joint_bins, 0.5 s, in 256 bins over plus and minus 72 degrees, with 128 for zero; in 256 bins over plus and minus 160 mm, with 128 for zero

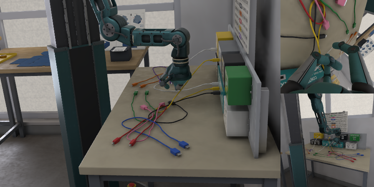R joints -38 11 78 0 -89 -125, 273 252 80, -62 19 -77, -73 22 64, 37, tips 0 29 106, 22 13 152, -22 13 152. Torso joints 834. Base. Camera 1424 -544 554, -83 46 -33, 51 86 -7

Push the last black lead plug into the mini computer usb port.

123 131 116 128 137 119 64 128 128 128 128 128 128 128 128 128 128 128 128 128
